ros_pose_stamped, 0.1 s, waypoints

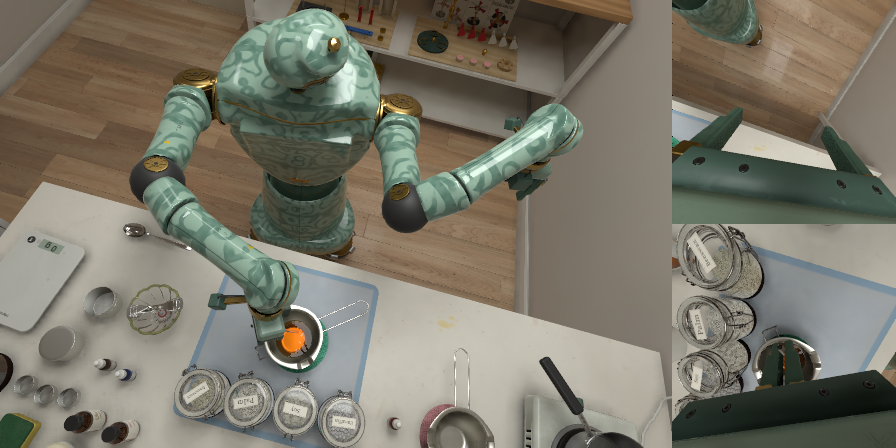R 653 -18 140, 17 -15 -97, -92 -38 -10, 5. L 318 473 240, 0 0 -100, 0 100 0, 110. Base. Camera 781 82 913, -45 4 -89, -8 99 9
right_pose: {position: {x: 0.6530, y: -0.0178, z: 0.1404}, orientation: {x: 0.821, y: -0.559, z: 0.114, w: 0.014}}
right_gripper: {position: 0.0046}
left_pose: {position: {x: 0.3179, y: 0.4730, z: 0.2400}, orientation: {x: 0.000, y: -1.000, z: 0.000, w: 0.001}}
left_gripper: {position: 0.1100}
base: {forward: 0.0000, left: 0.0000, turn_left: 0.000}

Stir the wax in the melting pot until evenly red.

right_pose: {position: {x: 0.6847, y: -0.0440, z: 0.1402}, orientation: {x: 0.821, y: -0.560, z: 0.109, w: 0.018}}
right_gripper: {position: 0.0000}
left_pose: {position: {x: 0.3181, y: 0.4729, z: 0.2402}, orientation: {x: 0.000, y: -1.000, z: -0.001, w: 0.000}}
base: {forward: 0.0000, left: 0.0007, turn_left: 0.001}
